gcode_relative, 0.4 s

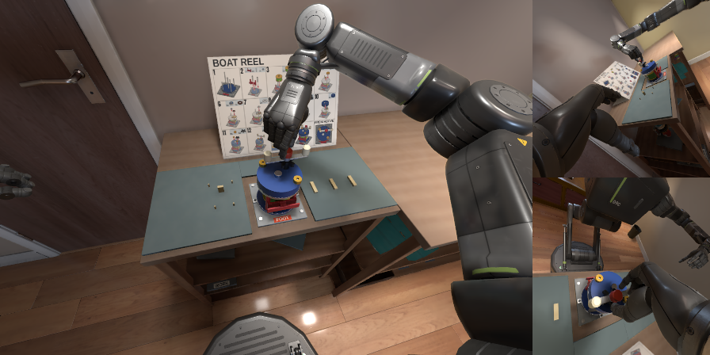R 475 -152 173, 0 1 -100, -77 64 1, 19, tips 15 24 124, 15 71 125, 6 44 74, -10 40 66, -22 39 59. L 389 345 186, 21 -45 -87, -37 78 -50, 96, tips 15 12 123, 21 -106 124, 4 -106 125, -13 -107 122, -28 -104 102. Base. Head -13 40. Camera 156 -18 462, 63 -17 -76, -22 -97 4

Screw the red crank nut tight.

T1 G91 G1 X-1.1 Y0.4 Z-2.2 A-0.3 B0.1 C32.2 S8.4
T1 M100 (thumb) -0.1 9.1 0.0
T1 M100 (index) 0.1 -8.5 0.0
T2 G91 G1 X-0.3 Y0.1 Z0.1
